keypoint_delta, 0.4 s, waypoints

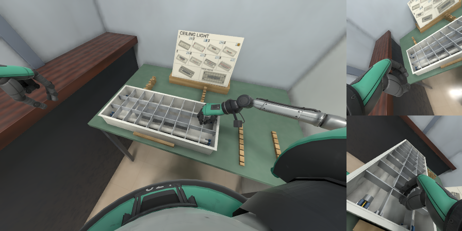R 162 508 347, -13 99 4, -94 -13 30, 2, tips 15 37 124, 24 54 126, 6 53 125, -10 43 56, -22 42 51. L -383 253 249, 0 100 0, -15 0 -99, 18, tips 15 -30 124, 24 -63 125, 6 -64 125, -10 -40 66, -21 -40 59. Base. Head -12 51. Camera 593, 0 79 61, 100 -1 0

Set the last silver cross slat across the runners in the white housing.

R500500500533504490467495510t500483501i500519500m500520500r500498506l501498505 L500500500501500504500500495t500501500i500500500r500500499l500500500
